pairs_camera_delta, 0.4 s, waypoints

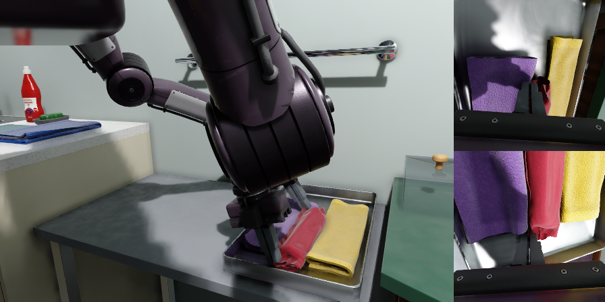R 90 202 652, 32 94 10, 82 -22 -53, 2. L 194 135 843, 53 85 -2, 71 -45 -55, 2. Base. Camera 1104, -4 -97 -25

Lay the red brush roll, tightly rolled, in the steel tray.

R: position x=+0 y=-6 z=-2 rotation rx=+0.0 ry=+0.0 rz=+0.1 grip=+2 | L: position x=-1 y=-5 z=-2 rotation rx=+0.5 ry=-0.2 rz=+0.6 grip=+2 | base forward=+0 left=+0 turn_left=+0.0
